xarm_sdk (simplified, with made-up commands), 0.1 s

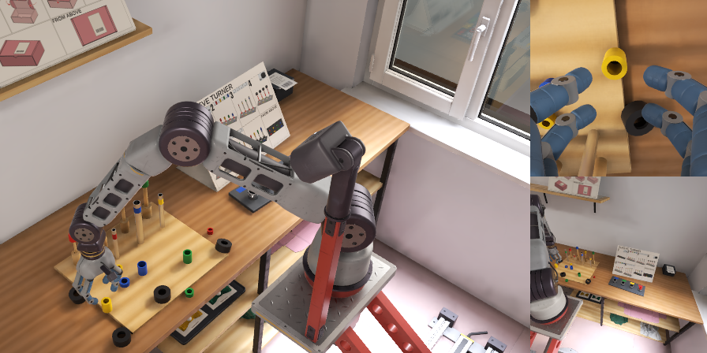R 733 375 85, 0 0 -100, 8 100 0, 42, tips 18 -29 147, 18 29 147, -18 29 146, -18 -29 146. Base. Camera -217 962 1425, 45 -61 -65, -77 -64 6
arm.set_servo_cartesian([733.4, 374.9, 85.4, -179.7, 0.1, 175.5])
arm.set_gripper_position(283)
arm.move_thumb(18.4, -29.3, 146.7)
arm.move_index(18.4, 28.7, 146.7)
arm.move_middle(-18.4, 29.1, 146.3)
arm.move_ring(-18.4, -29.2, 146.3)
base.move(0.0, 0.0, 0.0)

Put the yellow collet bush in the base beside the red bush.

arm.set_servo_cartesian([733.1, 376.4, 81.3, -179.9, 0.1, 175.5])
arm.move_middle(-18.4, 28.4, 146.3)
arm.move_ring(-18.4, -29.3, 146.2)
base.move(0.0, -0.1, 0.0)
